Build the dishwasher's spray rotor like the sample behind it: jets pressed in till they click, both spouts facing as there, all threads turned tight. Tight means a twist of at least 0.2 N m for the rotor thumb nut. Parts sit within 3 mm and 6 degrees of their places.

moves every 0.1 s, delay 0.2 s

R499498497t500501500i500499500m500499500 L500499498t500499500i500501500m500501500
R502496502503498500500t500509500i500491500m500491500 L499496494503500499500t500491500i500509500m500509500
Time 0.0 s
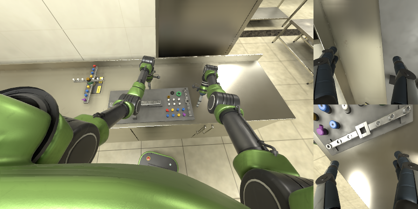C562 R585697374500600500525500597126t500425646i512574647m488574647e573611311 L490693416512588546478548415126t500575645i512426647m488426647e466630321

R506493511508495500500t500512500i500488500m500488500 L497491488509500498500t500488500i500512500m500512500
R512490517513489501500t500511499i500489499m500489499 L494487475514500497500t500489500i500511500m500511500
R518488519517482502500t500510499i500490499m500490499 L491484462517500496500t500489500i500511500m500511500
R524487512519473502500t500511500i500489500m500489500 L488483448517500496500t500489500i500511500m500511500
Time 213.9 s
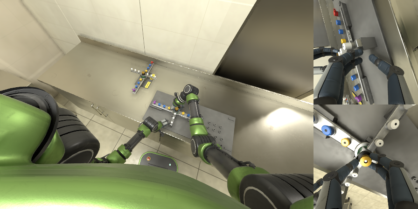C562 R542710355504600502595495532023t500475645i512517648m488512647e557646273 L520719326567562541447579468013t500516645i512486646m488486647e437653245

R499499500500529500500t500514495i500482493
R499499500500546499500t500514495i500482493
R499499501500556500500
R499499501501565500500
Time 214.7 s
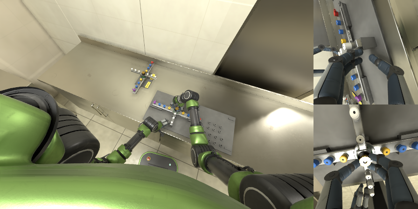C562 R542710355505600497584494446014t500480644i512514647m488509646e557650262 L520719327567562541447579468013t500516645i512486646m488486646e437653245

R502499501502546500500
R502499501502529500500
R502499501501515499500
hold
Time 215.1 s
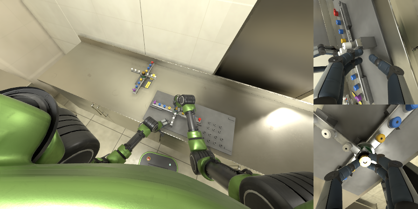C562 R542710355501600496536495407014t500480644i512514647m488509646e556652256 L520719327567562541447579468013t500516645i512486646m488486646e437653245

hold
hold
hold
R503498500500500500500t500508497i500491497m500494497
Rt500499500i500499500m500499500
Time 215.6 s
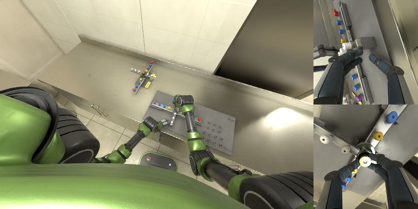C562 R542710356502600496528496404014t500481644i512515647m488510646e555652255 L520719327567562541447579468013t500516645i512486646m488486646e437653245

Rt500498500i500501500m500501500
R503498499500496499500t500497500i500502500m500502500
R502499499500477499500t500497500i500503499m500503499
R501499498499456499500
R500500497499438500500t500501500
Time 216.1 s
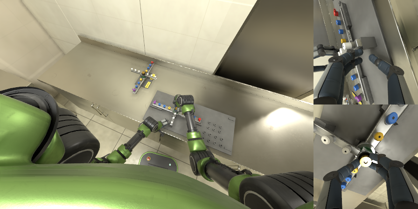C562 R542709356502600496529496404021t500478644i512517648m488514647e555652255 L520719327567562541447579468013t500516645i512486646m488486646e437653245

R498499498499430500500t500503500
R498500498500427501500t500504500
R498499499500427501500t500497502i500496500m500499501
R499500498499426501500i500495500m500497501
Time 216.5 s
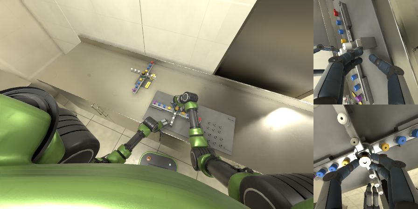C562 R542710355505600497582494443022t500478644i512519647m488515646e556651259 L520719327567562541447579468013t500516645i512486646m488486646e437653245

R499500498499429501500t500496501i500495500m500500501
R499499499499447501500t500504499i500497499m500499499
R498499499t500512497i500492497m500493497
Rt500518493i500487494m500488494
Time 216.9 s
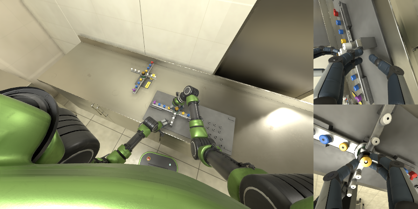C562 R542710355506600502598494521024t500475646i512518647m488514647e557648270 L520719327567562541447579468013t500516645i512486646m488486646e437653245

R498499498499498501500t500516493i500485494m500486494
R498499499499512500500t500515494i500484494m500485494
R499498500500528500500
R499499500500545500500
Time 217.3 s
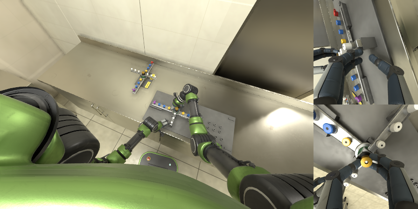C562 R542710355504600502593495536015t500483643i512517646m488513646e556646274 L520719326567562541447579468013t500516645i512486646m488486646e436653244

R499499500500557500500
R499499500500565500500
R499499500501570500500t500513495i500486494m500487495
R500499501501571501500t500510497i500488496m500490497
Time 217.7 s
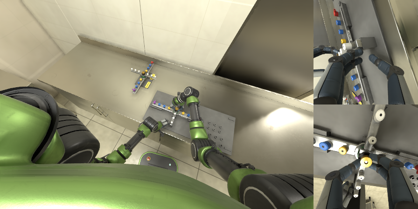C562 R542710355506600499599494487015t500482644i512516646m488513646e557648268 L520719326567562541447579468013t500516645i512486646m488486646e437653245

R500499500502568501500t500512496i500487495m500488496
R500499500502559501500t500514495i500486495m500487495
R500499500502548500500t500513495i500488495m500489495
R500498500501532500500t500505499i500496499m500496499
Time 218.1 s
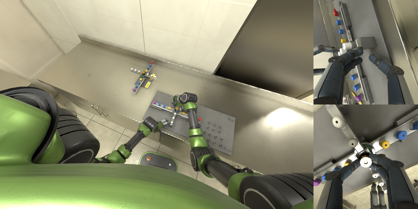C562 R542710356503600496560495420015t500481644i512515646m488512646e556651259 L520719327567562541447579468013t500516645i512486646m488486646e437653245

Rt500499500i500501500m500501500
Rt500498500i500502500m500502500
R500498499500499500500t500497500i500503500m500503500
R500498498500480500500t500497500i500503500m500503500
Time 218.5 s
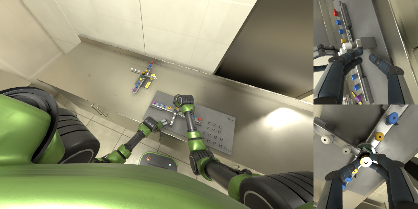C562 R542710356501600496528496404018t500480644i512517647m488514647e555652255 L520719327567562541447579468013t500516645i512486646m488486646e437653245

R500499497500459500500
R500500497500440500500t500501500i500502500m500502500
R499500498500431500500t500501501i500502500m500505500
R499499499500428500500
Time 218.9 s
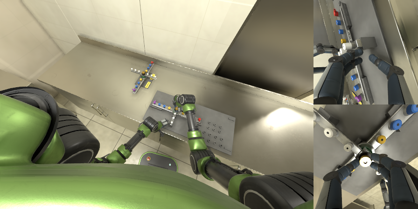C562 R542710355503600496552495415024t500477644i512520647m488517647e555652256 L520719327567562541447579468013t500516645i512486646m488486646e437653245

R499499499500427501500t500498501i500497500m500497500
R499499499500427501500i500494500
R499500499499428501500m500495500
R499499499499446501500i500494500m500494500
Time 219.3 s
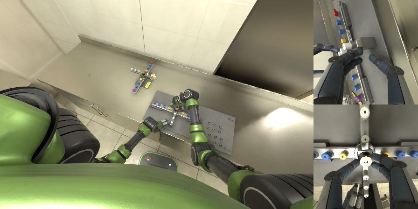C562 R542710355506600500598494480025t500477646i512520647m488519647e557650264 L520719327567562541447579468013t500516645i512486646m488486646e437653245

R499499499499468501500i500499499m500494500
Rt500504499i500496498m500497499
R499500499499498500500t500511497i500491497m500493497
R499500499500512499500t500517494i500485495m500488495
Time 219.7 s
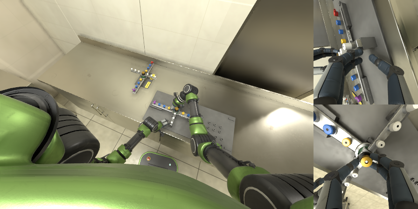C562 R542710355504600502593495536023t500476646i512518648m488515647e557646274 L520719326567562541447579468013t500516645i512486646m488486646e437653245

R499500500500527499500t500516493i500483494m500486494
R499499500500544500500t500515494i500482494m500485494
R499499500500556500500i500483493
R499499501501565500500
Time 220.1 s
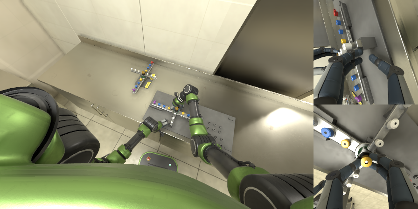C562 R542710355505600501596495527015t500483644i512517647m488514646e557646273 L520719326567562541447579468013t500516645i512486646m488486646e437653245

R499499501501570500500
R500499501501571500500
R500499501501569501500
R500499501502560501500
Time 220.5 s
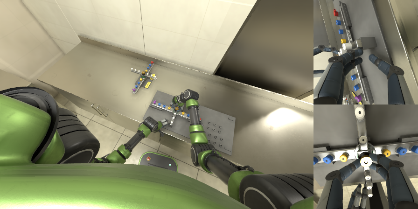C562 R542710356505600497587494451015t500482644i512516647m488513646e557650263 L520719327567562541447579468013t500516645i512486646m488486646e437653245

R501499500502550500500t500513495i500486495m500489495
R501498500502533500500t500506498i500494498m500495498
R501498500501518500500t500499500i500501500m500501500
Rt500498500i500502500m500502500
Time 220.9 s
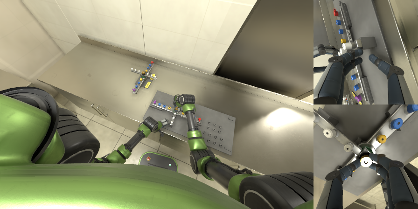C562 R542710356502600496537495407015t500482644i512516647m488513646e556652256 L520719327567562541447579468013t500516645i512486646m488486646e437653245

R500498499500501500500t500497500i500503500m500502500
R500499498500482500500t500497500i500503500m500503500
R500499497499460500500
R500500497499441500500t500501500m500501499
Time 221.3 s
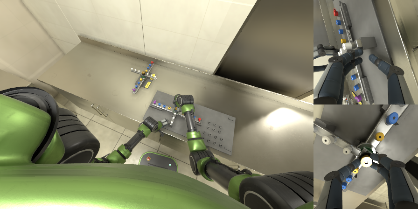C562 R542710356501600496528496404021t500479644i512519647m488516647e555652255 L520719327567562541447579468013t500516645i512486646m488486646e437653245

R499499497500432500500t500501500i500502499m500505499
R499499498500428501500
R499499499500427501500t500498501i500498500m500499500
R499499499500427501500t500497501i500496500
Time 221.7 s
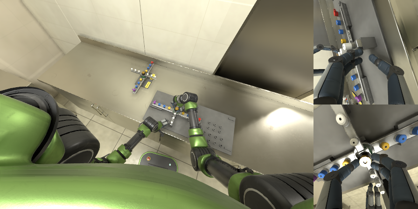C562 R542710355505600497580494440025t500478644i512521647m488520646e556651259 L520719327567562541447579468013t500516645i512486646m488486647e437653245

R499500499500428501500
R499500499499444501500i500495500m500496500
R499499499499466501500i500500501m500496500
R499499498i500499500m500501500
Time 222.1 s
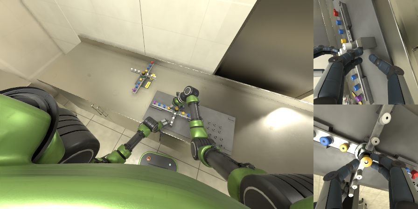C562 R542710355505600501599494508025t500476645i512519646m488518646e557648270 L520719327567562541447579468013t500516645i512486646m488486646e437653245

Rt500506499i500495498m500497499
R500500499500510499500t500512496i500490496m500492497
R500500500500525499500t500518493i500485494m500486495
R499500500500543500500t500514494i500485494
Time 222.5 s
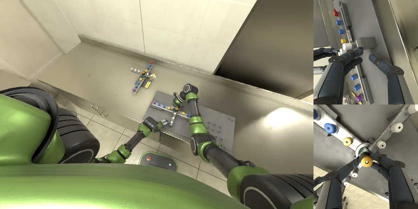C562 R541710355504600502593496537022t500478645i512518647m488517646e557646274 L520719326567562541447579468013t500516645i512486646m488486646e437653245

R499499500500555500500t500514495i500485495m500487495
R500499500501564500500
R500499500501569500500
R500499500501571500500
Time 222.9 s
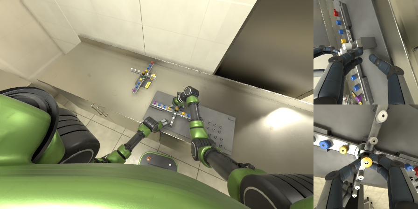C562 R542710355505600499599495491015t500483643i512516646m488514646e557648269 L520719326567562541447579468013t500516645i512486646m488486646e437653245

R500499500501569501500
R500499500502561501500
R501499500502551500500
R500499500502535500500
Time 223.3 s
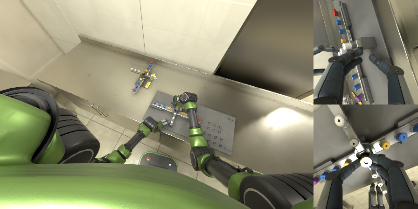C562 R542710356503600495563494422015t500482644i512515646m488514645e556651259 L520719327567562541447579468013t500516645i512486646m488486646e437653245

R500499500501520499500
hold
hold
hold
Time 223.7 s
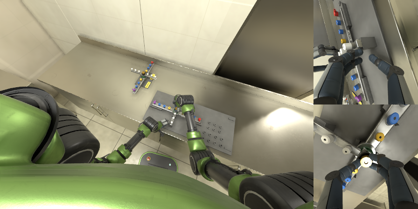C562 R542710356502600496528496404015t500482644i512515646m488514645e555652255 L520719327567562541447579468013t500516645i512486646m488486646e437653245

hold
Rt500509497i500491497m500492498
R500498499t500502499i500498499m500498499
Rt500499500i500501500m500501500
R500498499500497500500t500498500i500502500m500502500
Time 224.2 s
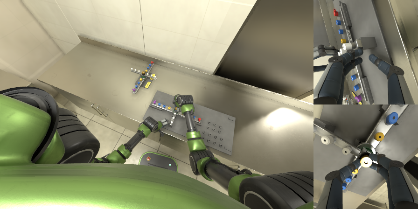C562 R542710356502600496527496404016t500482644i512516646m488514646e555652255 L520719327567562541447579468013t500516645i512486646m488486646e437653245

R500499498500482500500t500497500i500502500m500502500
R500499498500464500500t500498500
R500500497500450500500
R499500498500445501500
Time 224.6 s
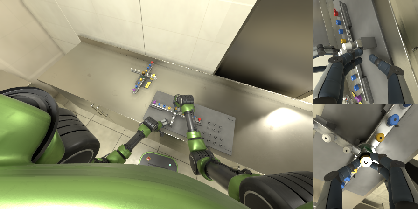C562 R542710356503600496537495407022t500479644i512518647m488517646e555652255 L520719327567562541447579468013t500516645i512486646m488486646e437653245

R499500498500443501500
R499499499500443501500t500501502i500496500m500497501
R500499500500443500500t500502502i500495500m500496501
R499500499500446500500i500495500m500496500
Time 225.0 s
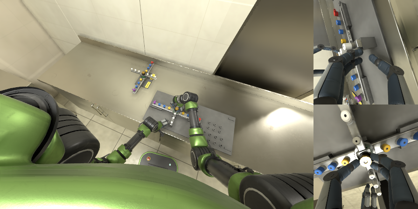C562 R542710355505600498584495446023t500478644i512519647m488517646e556651260 L520719327567562541447579468013t500516645i512486646m488486647e437653245

R499500499499461501500t500505500i500500499
Rt500506500i500500499m500499499
Rt500502500i500496499m500497499
R500500500500500500500t500507497i500490497m500491497
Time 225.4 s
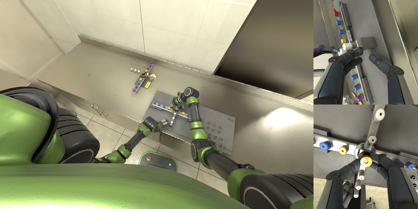C562 R541710355505600500600495499020t500481646i512519647m488516647e557648268 L520719327567562541447579468013t500516645i512486646m488486646e437653245

R500500500500511500500t500514493i500484495m500485494
R500500500500523500500t500519491i500481493m500481492
R500500500500537499500t500518492
R500499500501545500500t500515494i500484494m500483494
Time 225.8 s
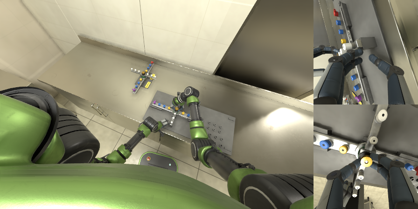C562 R542710355504600500600496499018t500482645i512518647m488516647e557648269 L520719327567562541447579468013t500516645i512486646m488486646e437653245

R500500500501552500500t500516493i500483493m500482493
R501500500501555500500t500515494i500484494m500484493
R501500501501555500500t500513495i500486495m500486494
R501500500501553500500t500515494i500485494m500485494
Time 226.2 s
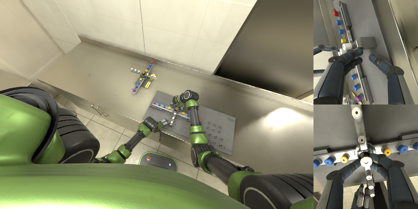C562 R542710356504600497585495447017t500483645i512517647m488516647e557650262 L520719327567562541447579468013t500516645i512486646m488486646e437653245

R501500500502546500500t500517493i500483493m500483493
R501499500502537500500t500513495i500487495m500487495
R501499500501524500500t500505499i500496499m500495499
Rt500499500i500501500m500501500
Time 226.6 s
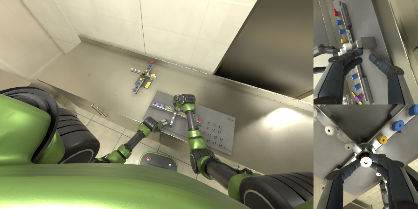C562 R542710356502600496542495409017t500482645i512517647m488516647e556652257 L520719327567562541447579468013t500516645i512486646m488486646e437653245

R500499499t500498500i500503500m500502500 Li500499500
R500499498500498500500t500497500i500504500m500503500
R500499498500482500500t500496500i500505500m500504500
R499499497500465500500t500495500m500506499
